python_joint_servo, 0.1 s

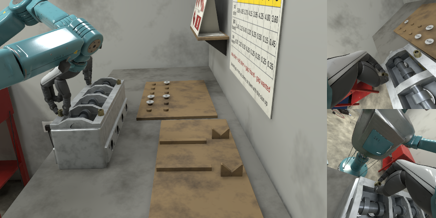R joints 114 15 -89 64 135 -103 -94, 494 -65 149, 0 0 -100, -87 49 0, 5, tips 14 31 125, 16 59 125, 7 44 74. L joints 140 21 -123 91 103 -104 143, 535 218 149, -1 0 -100, -4 -100 0, 2, tips 15 -34 124, 16 -58 125, 6 -44 72. Torso joints 205. Base. Camera 702 -809 430, 9 92 -38, 99 -12 -4
right.servo_j([1.991, 0.270, -1.557, 1.122, 2.363, -1.799, -1.640])
right.gripper.move(0.005)
right.move_thumb(0.014, 0.031, 0.125)
right.move_index(0.016, 0.059, 0.125)
right.move_middle(0.007, 0.044, 0.074)
left.servo_j([2.435, 0.362, -2.147, 1.584, 1.805, -1.823, 2.495])
left.gripper.move(0.002)
left.move_thumb(0.015, -0.034, 0.124)
left.move_index(0.016, -0.058, 0.125)
left.move_middle(0.006, -0.044, 0.072)
torso.move(0.205)
base.move(0.000, 0.000, 0.000)

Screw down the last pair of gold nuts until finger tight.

right.servo_j([2.030, 0.466, -1.594, 1.389, 2.360, -1.443, -1.194])
right.gripper.move(0.000)
right.move_thumb(0.017, 0.047, 0.120)
right.move_index(0.018, 0.047, 0.121)
right.move_middle(0.007, 0.044, 0.071)
left.servo_j([2.488, 0.506, -2.113, 1.832, 1.588, -1.658, 2.172])
left.gripper.move(0.000)
left.move_thumb(0.017, -0.049, 0.119)
left.move_index(0.018, -0.045, 0.120)
left.move_middle(0.006, -0.044, 0.069)
